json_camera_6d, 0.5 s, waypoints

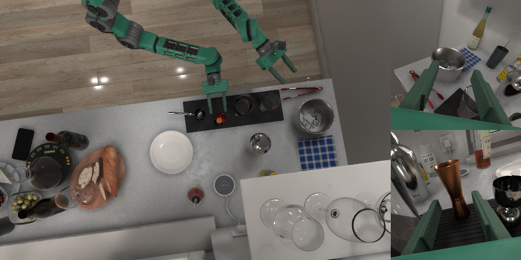R 102 -81 1317, 13 99 1, -99 13 -1, 54. L 372 -210 1167, 68 70 20, -70 71 -8, 56. Base. Camera 2282, 0 -12 -99
{"right": {"position": [0.102, -0.081, 1.317], "rotation": [0.011, 0.006, -1.000, -0.992, 0.128, -0.010], "gripper": 0.054}, "left": {"position": [0.372, -0.210, 1.167], "rotation": [0.198, 0.085, -0.977, -0.703, 0.707, -0.081], "gripper": 0.056}, "base": [0.000, 0.000, 0.000]}

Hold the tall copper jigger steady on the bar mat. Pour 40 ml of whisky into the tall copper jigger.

{"right": {"position": [0.096, -0.109, 1.293], "rotation": [0.012, 0.006, -1.000, -0.992, 0.126, -0.011], "gripper": 0.054}, "left": {"position": [0.372, -0.210, 1.167], "rotation": [0.198, 0.085, -0.977, -0.703, 0.707, -0.081], "gripper": 0.056}, "base": [0.000, 0.000, 0.000]}
